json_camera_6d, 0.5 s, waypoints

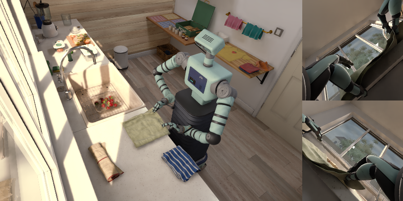R 26 85 1585, -63 76 -11, -33 -40 -85, 0, tips 13 34 106, 19 44 106, 6 43 107. L 98 210 1483, -95 30 -5, 18 69 70, 72, tips 13 3 105, 17 -82 106, 3 -83 105. Base. Camera 2063, 6 -74 -67
{"right": {"position": [0.026, 0.085, 1.585], "rotation": [0.699, 0.505, -0.506, -0.329, -0.401, -0.855], "gripper": 0.000, "thumb": [0.013, 0.034, 0.106], "index": [0.019, 0.044, 0.106], "middle": [0.006, 0.043, 0.107]}, "left": {"position": [0.098, 0.210, 1.483], "rotation": [-0.247, -0.659, 0.710, 0.184, 0.688, 0.702], "gripper": 0.072, "thumb": [0.013, 0.003, 0.105], "index": [0.017, -0.082, 0.106], "middle": [0.003, -0.083, 0.105]}, "base": [0.000, 0.000, 0.000]}

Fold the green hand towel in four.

{"right": {"position": [0.024, 0.084, 1.585], "rotation": [0.699, 0.505, -0.506, -0.329, -0.401, -0.855], "gripper": 0.000, "thumb": [0.015, 0.061, 0.095], "index": [0.016, 0.026, 0.098], "middle": [0.004, 0.033, 0.102]}, "left": {"position": [0.102, 0.204, 1.476], "rotation": [-0.247, -0.659, 0.711, 0.182, 0.689, 0.702], "gripper": 0.057, "thumb": [0.013, -0.005, 0.105], "index": [0.018, -0.073, 0.106], "middle": [0.003, -0.074, 0.105]}, "base": [0.000, 0.000, 0.000]}
